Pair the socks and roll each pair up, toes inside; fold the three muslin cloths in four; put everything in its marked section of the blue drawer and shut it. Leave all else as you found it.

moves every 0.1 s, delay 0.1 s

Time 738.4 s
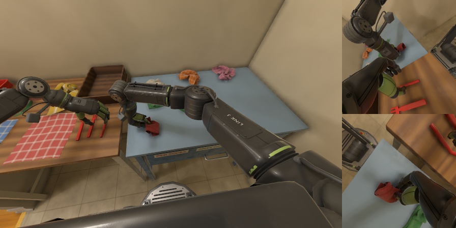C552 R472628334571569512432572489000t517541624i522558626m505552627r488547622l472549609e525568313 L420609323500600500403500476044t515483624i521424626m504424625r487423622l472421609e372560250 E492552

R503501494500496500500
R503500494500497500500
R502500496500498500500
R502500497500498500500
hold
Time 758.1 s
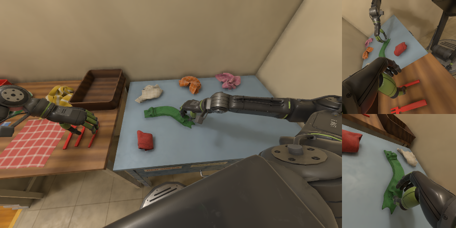C552 R523628344494600506426492567020t516532622i521566624m504568624r488572622l472574609e615566299 L411609311500600500401500483044t515483624i521424626m504424625r487423622l472421609e374563237 E478552

R502502497
R502504498
R501506498
R501507498
R500507499
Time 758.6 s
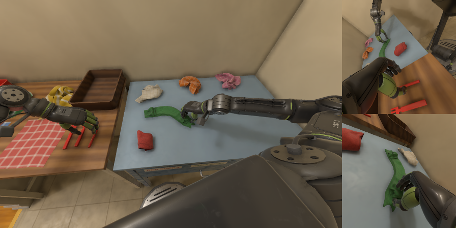C552 R524630343493600506425491566033t515523624i521571625m504571625r488572622l472573609e615566299 L411609311500600500401500483044t515483624i521424626m504424625r487423622l472421609e374563237 E478552

R500507499
R500505499
R500502499
R500500499
hold
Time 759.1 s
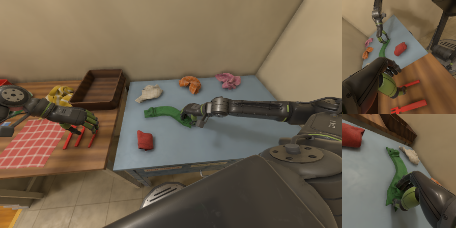C552 R524634343493600506425491566033t515523624i521571625m504571625r488572622l472573609e615567299 L411609311500600500401500483044t515483624i521424626m504424625r487423622l472421609e374563237 E478552

hold
R500500499
R500501499
R500501499
R500501499
R500502499
hold
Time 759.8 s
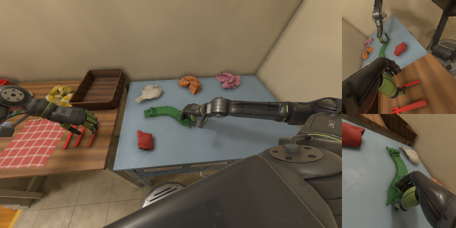C552 R524634343493600506425491566033t514523624i521571625m504571625r488572622l472573609e615568299 L411609311500600500401500483044t515483624i521424626m504424625r487423622l472421609e374563238 E478552

Rt501500500
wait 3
Rt502500500
hold
hold
Rt501504500i500496500m500495500r500494500l500495500
R501501499
Rt500504500i500495500m500495500r500494500l500495500
Rt500503500i500495500m500495500r500494500l500495500
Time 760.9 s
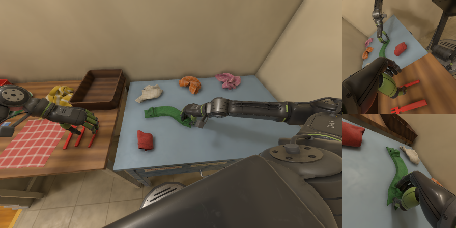C552 R524634343493600506425491566026t515526624i521567625m504567625r488567622l472569609e615568299 L411609311500600500401500483044t515483624i521424626m504424625r487423622l472421609e374563238 E478552

Rt500503500i500495500m500495500r500494500l500495500
Ri500495500m500495500r500494500l500494500
Rt500503500i500495500m500495500r500494500l500494500
Rt500503500i500495500m500495500r500494500l500494500
R501502499t500504500i500495500m500495500r500494499l500494500
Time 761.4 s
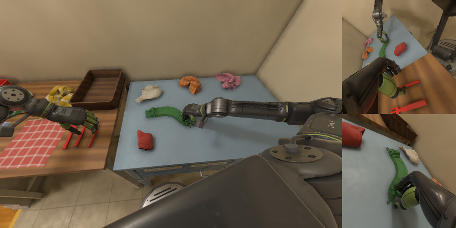C552 R524634343493600506425491566015t515529624i521560626m504559625r487557622l472560609e615568299 L411609311500600500401500483044t515483624i521424626m504424625r487423622l472421609e374563238 E478552

Rt500499500i500494500m500495500r500494499l500494500
Ri500494500m500495500r500494500l500494500
Ri500494500m500495500r500495500l501494500
Ri500493499m500495500r500495500l501495500
Ri500493498m500495499r500497500
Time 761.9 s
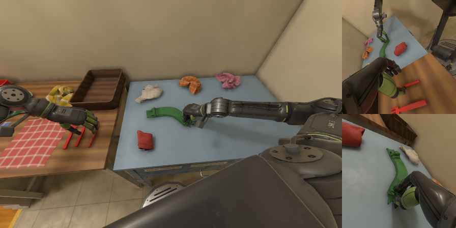C552 R524634343493600506425491566009t515529624i521553626m504553626r487549622l472551610e615568299 L411609311500600500401500483044t515483624i521424626m504424625r487423622l472421609e374563238 E478552

Rm500495500
Rt500510498i499495498m500498499
Rt502526492i498488495m500495497
Rt505540481i497480489m501491494
Rt505542478i498476487m501489494
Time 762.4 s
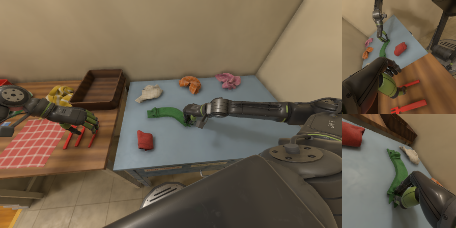C552 R524634343493600506425491566001t515532624i519548625m505549624r487547622l473549610e615568299 L411609311500600500401500483044t515483624i521424626m504424625r487423622l472421609e374563238 E478552

hold
R501501498t505541478m499488494
Rt506542477i497475486m502487494
R502502498t506543477
Rm502487493
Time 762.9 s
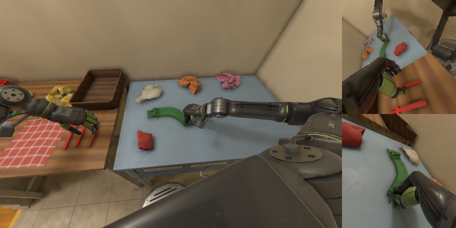C552 R524634343493600506425491566000t516533624i521548625m504548625r487547622l473549610e615568299 L411609311500600500401500483044t515483624i521424626m504424625r487423622l472421609e374563238 E478552

Rm502486493
hold
R502502498
Rt505544476
hold
R502502498
hold
R502503498
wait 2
R501500499
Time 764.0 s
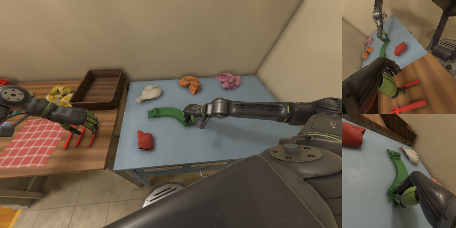C552 R525634343493600506425490566000t516533624i521549625m503548626r487547622l473549610e615567299 L411609311500600500401500483044t515483624i521424626m504424625r487423622l472421609e374563238 E478552

R501500499498501498500
R499498501498501497500
R498495502497500496500m503487492
R496492503495500495500
R494490505494500493500
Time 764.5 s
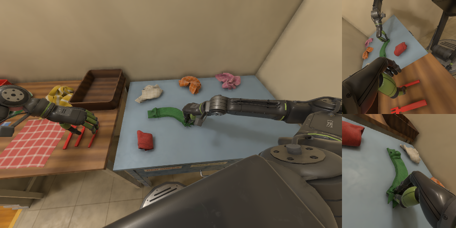C552 R524633343498600502425497567000t516533624i521549625m503548626r487547622l473549610e614568300 L411609311500600500401500483044t515483624i521424626m504424625r487423622l472421609e374563237 E478552

R493489506494500492500
R492489506493500492500
R492489507492500491500
R492490507492500490500
R491491507492500491500
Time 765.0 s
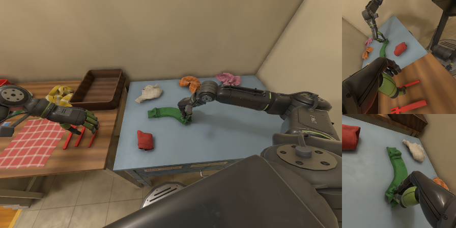C552 R521628346513598488427517566000t516533624i521549625m503548626r487547622l473549610e605572309 L411609311500600500401500483044t515483624i521424626m504424625r487423622l472421609e374563237 E478552

R490492507492500491500
R490493508492500490500
R490494508492500490500
R490496508491500490500
R489498509491500490500
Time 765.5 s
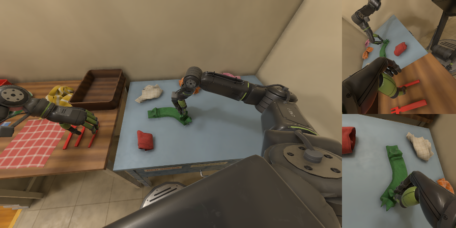C552 R516624351532590471433543561000t516534624i521549625m503547625r487547622l473549610e587574322 L411609311500600500401500483044t515483624i521424626m504424625r487423622l472421609e374563237 E478552

R489500509492500491500
R489501509493500491500
R490503509493500492500
R490504508494499493500
R491505507495499494500
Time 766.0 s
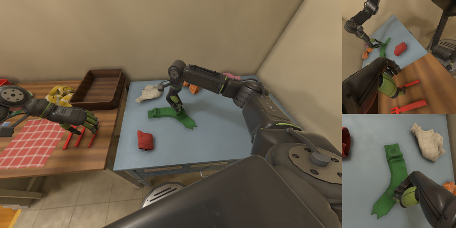C552 R511625355544580459441560554000t516534624i521549625m503547625r487547622l473549610e573574328 L411609310500600500401500483044t515483624i521424626m504424625r487423622l472421609e374563237 E478552

R491506506496500495500
R492507506497500496500
R494508506498500497500
R495506504498500498500
R495504503499500498500
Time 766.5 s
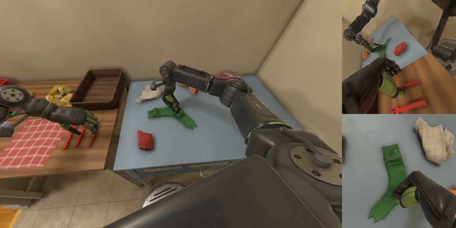C552 R506629359551573454446568549000t516534624i521549625m503547625r487547622l473549610e561575330 L411609310500600500401500483044t515483624i521424626m504424625r487423622l472421609e375563237 E478552

R497503502
R499502501500500500500
hold
hold
hold
hold
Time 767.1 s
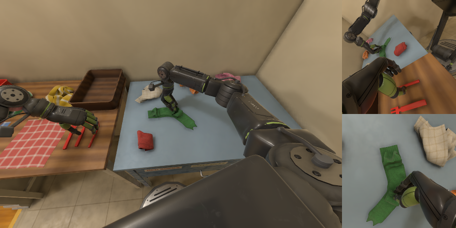C552 R505630359552572454447569548000t516534624i521549625m503547625r487547622l473549610e557575330 L411609310500600500401500483044t515483624i521424626m504424625r487423622l472421609e375563237 E478552

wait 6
R500499501503500503500t505540480i497479489m502491495r500502500l499502500
R499500502506499507500t502521492i499499499m501504499r499511501l498511501
R498500502507499509500t500497499i500515501m500518500r499524502l498519501
R497499502507500509500t499487500i500520501m501522500r499522500l500519500
R497498502507501508500t498481501i500521498m501519499r501515499l501511499
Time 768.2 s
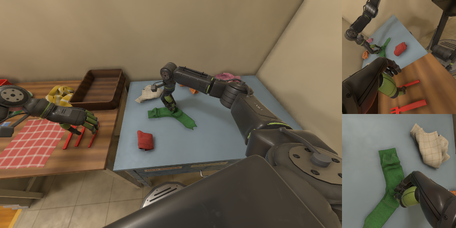C552 R504631361545580461440560553006t516537623i521557626m503558625r486563623l471563611e561576330 L411609310500600500401500484044t515483624i521424626m504424625r487423622l472421609e374563237 E478552

R497499502507501508500t499487501i500513499m501511500l501507499
R497499503508500509500t500496500i500504499m501504500l501505499
R498498502508500509500m500500501
R498498502507500508500
R497498502507500508500e513500496
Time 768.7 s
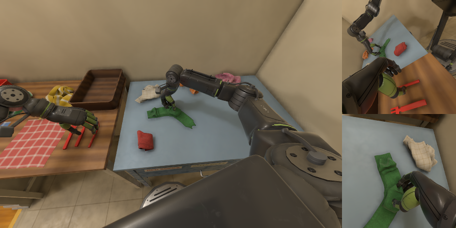C552 R501631363531591473432541561036t515521624i521572625m504572625r487573622l472574609e570578327 L411609310500600500401500483044t515483624i521424626m504424625r487423622l472421609e374563237 E478552

R498498502507500508500t500500501
R499497501507500509500
R499497501508500509500
R499498500507500508500
R500498500504500505500
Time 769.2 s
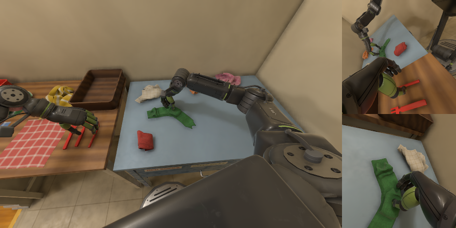C552 R499630365516598486427521565036t515521625i521572625m504572626r487573622l472574609e578579324 L411609310500600500401500483044t515483624i521424626m504424625r487423622l472421609e374563237 E478552

hold
R500499499
hold
hold
hold
R500497499
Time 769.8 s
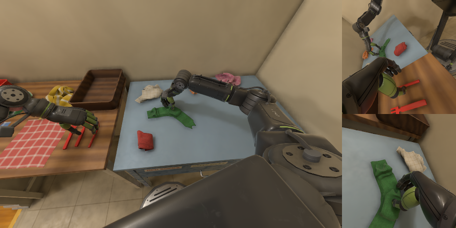C552 R499630365513598488426518565036t515521625i521572625m504572626r487573622l472574609e580580323 L411609310500600500401500484044t515483624i521424626m504424625r487423622l472421609e374563237 E478552

R500495500501500501500
R500492500502501502500
R501491500503501503500
R502489498503500503500
R504489496503500504500
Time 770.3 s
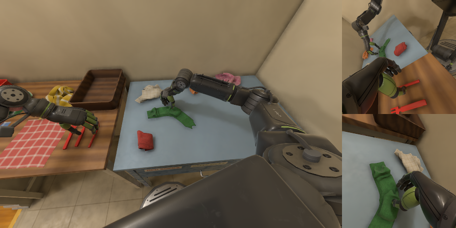C552 R499627365510599491426513566036t515521625i521572625m504572626r487573622l472574609e581579323 L411609310500600500401500483044t515483624i521424626m504424625r487423622l472421609e374563237 E478552

R507489493504500504500
R511490491503500503500
R513492488503500503500
R515494485502500503500
R518496483501500502500
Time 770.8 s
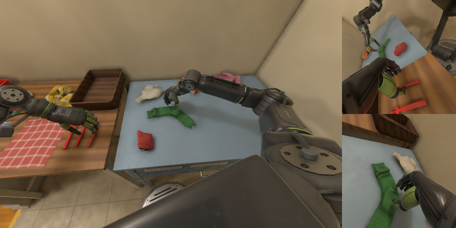C552 R503622361504600497425505566036t515521625i521572625m504572626r487573622l472574609e590577319 L411609310500600500401500483044t515483624i521424626m504424625r487423622l472421609e374563237 E478552

R519497483501500501500
R519498482501500501500
R519498482501500502500
R519498482501500502500
R519497483501500501500
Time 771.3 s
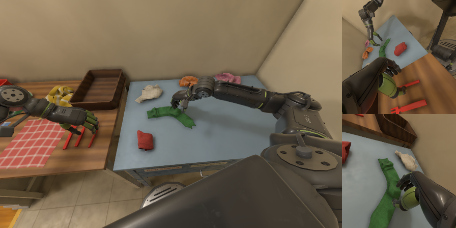C552 R514621351500600500425500567036t515521625i521572625m504572626r487573622l472574609e604573309 L411609311500600500401500483044t515483624i521424626m504424625r487423622l472421609e374563237 E478552

R518498483501500501500
R518500483501500501500
R516503484501500501500
R514505486501500501500
R512507489
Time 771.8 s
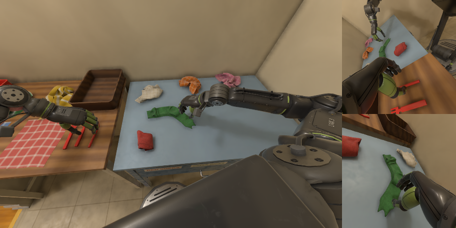C552 R523622344498600502425497567036t515521625i521572625m504572626r487573622l472574609e612567302 L411609311500600500401500483044t515483624i521424626m504424625r487423622l472421609e374563237 E478552

R509508491500500501500
R506508493
R505507495
R503506497
R501504498
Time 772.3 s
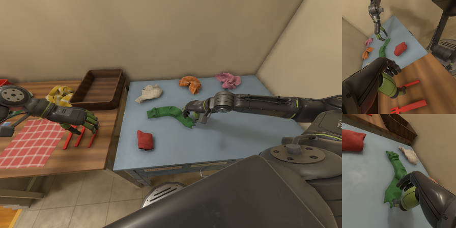C552 R527626340497600502425497567036t515521625i521572625m504572626r487573622l472574609e616564298 L411609311500600500401500483044t515483624i521424626m504424625r487423622l472421609e374563237 E478552

hold
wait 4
R499499499
hold
hold
hold
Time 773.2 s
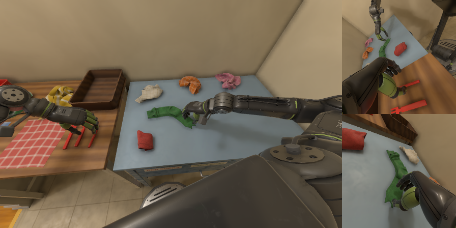C552 R527627340498600502425497567036t515521625i521572625m504572626r487573622l472574609e616564298 L411609311500600500401500483044t515483624i521424626m504424625r487423622l472421609e374563237 E478552

R500500500
R500502500
R500506500
R500508500
R499509501500500499500
R499509501
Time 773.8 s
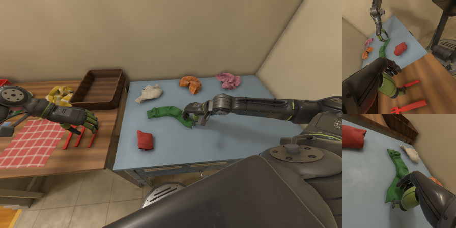C552 R526631341498600502425497567036t515521625i521572625m504572626r487573622l472574609e615566298 L411609311500600500401500483044t515483624i521424626m504424625r487423622l472421609e374563237 E478552

R500507500
R500503500
R500500500500500500500
hold
hold
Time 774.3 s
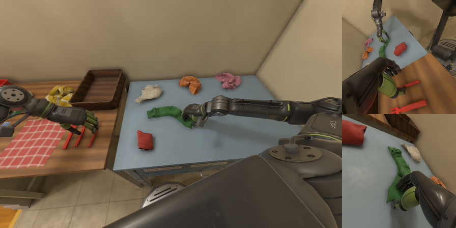C552 R526633341498600502425498566036t515521625i521572625m504572626r487573622l472574609e615568299 L411609311500600500401500483044t515483624i521424626m504424625r487423622l472421609e374563237 E478552

hold
R500500499
R500502499
R500503499
R500502499
R500502499
R500502499
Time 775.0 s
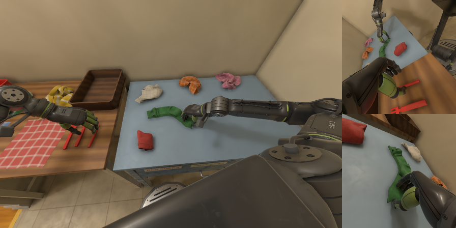C552 R526635341498600502425498566036t515521625i521572625m504572626r487573622l472574609e615568299 L411609311500600500401500483044t515483624i521424626m504424625r487423622l472421609e374563237 E478552

R500502499
hold
Rm500501500
hold
Rt501501500
Rt501501499m500501500
hold
Rt501502499
Rt500505500i500496500m500496500r500494500l500495500
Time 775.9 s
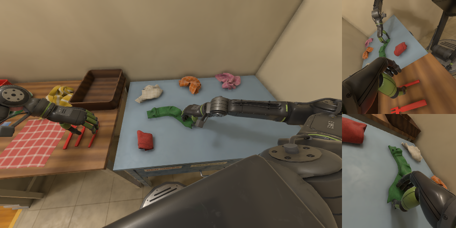C552 R526635341499600502425498566036t515521624i521572625m504572625r487573622l472574609e614568299 L411609311500600500401500483044t515483624i521424626m504424625r487423622l472421609e374563238 E478552

R500502499t500504500
R500502500t500503501m500496501r500494500l500495500
R499502500t500503500i500496500m500496500r500494500l500495500
R499502501t500504500m500495500r500494500l500495500
R499502501t500505500i500496500m500495500r500494500l500495500
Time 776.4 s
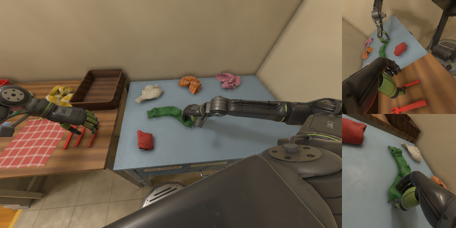C552 R526635342499600502425498566028t515524624i521567625m504566625r487564622l472567609e614569300 L411609311500600500401500483044t515483624i521424626m504424625r487423622l472421609e374563238 E478552

R499502501i500496500m500496500r500494500l500495500
R499502500t500505500i500496500m500495500r500494500l500495500
R499502500t500506500i500496500m500495500r500494499l500495500
R499502501t501506500i500496500m500495500r500494499l501495500
R499501501t501506500i500496500m500495500r500494500l501495500
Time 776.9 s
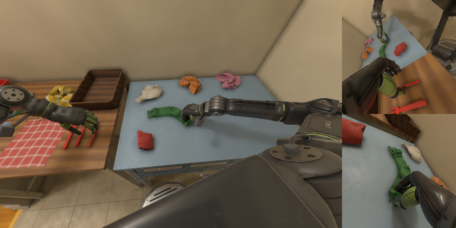C552 R525635343498600502425498566016t514529625i521561625m504559625r487555622l472559609e613570300 L411609311500600500401500483044t515483624i521424626m504424625r487423622l472421609e374563238 E478552

Rt501507499i500496500m500495500l500495500
R499502500t500507499i500496500m500495500r500495500l500495500
Rt500506500i500496500m500495500l500495500
Rt500504500i500496500m500496500l500495500
Rt500505500i500496500m500496500
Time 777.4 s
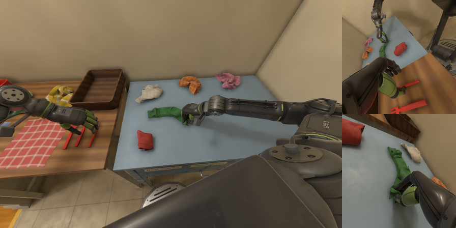C552 R524635343498600502425497566002t515537625i521554625m504552625r487548622l472552609e613570301 L411609311500600500401500484044t515483624i521424626m504424625r487423622l472421609e374563238 E478552

Rt500506500i500496500m500495500
Rt500507500i500495500m500499500
Rt500502499i500494499
Rt501512496m500496498
Rt503529488i498486494m501491496
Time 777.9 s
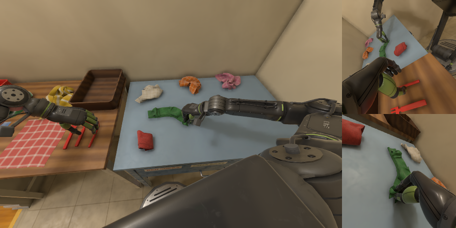C552 R524635343498600502425497566000t515537626i522552626m504551626r487547622l472549609e613570301 L411609311500600500401500483044t515483624i521424626m504424625r487423622l472421609e374563238 E478552

Rt506543477i497479489m501487494
Rt507547472i497476487m502486493
Rm500485492
R500499499500500500500
R501500500499500499500
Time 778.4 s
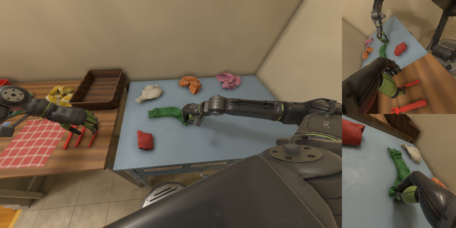C552 R524635343498600502425497566000t515540625i522552626m503550626r487547622l472549609e613570301 L411609311500600500401500483044t515483624i521424626m504424625r487423622l472421609e374563238 E478552

R500500500498500499500
R499497500498500498500
R498494502497500497500
R496491504496500496500
R494489505495500495500
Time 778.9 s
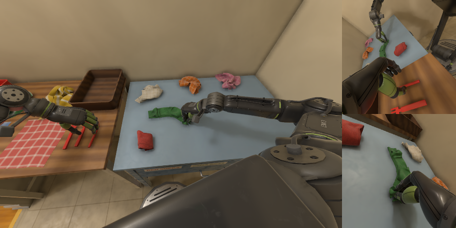C552 R523633344502600498425503566000t515540625i522552626m504550626r487547622l472549609e611571302 L411609311500600500401500483044t515483624i521424626m504424625r487423622l472421609e374563238 E478552

R493488505494500493500
R493488506493500492500
R493488506493500491500
R492489506492500491500
R491490506492499491500
